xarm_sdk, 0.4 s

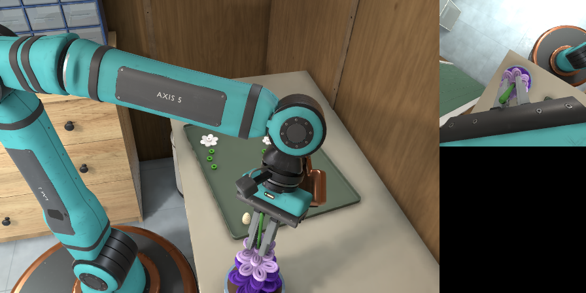R 335 -324 200, -35 -24 -91, -55 84 -1, 14. Camera 129 -660 785, 28 68 -67, 93 -38 -1
arm.set_servo_cartesian([335.0, -324.2, 199.7, -179.6, -25.0, -147.1])
arm.set_gripper_position(106)

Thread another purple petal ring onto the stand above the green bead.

arm.set_servo_cartesian([334.9, -324.3, 184.1, -179.7, -24.9, -147.0])
arm.set_gripper_position(192)
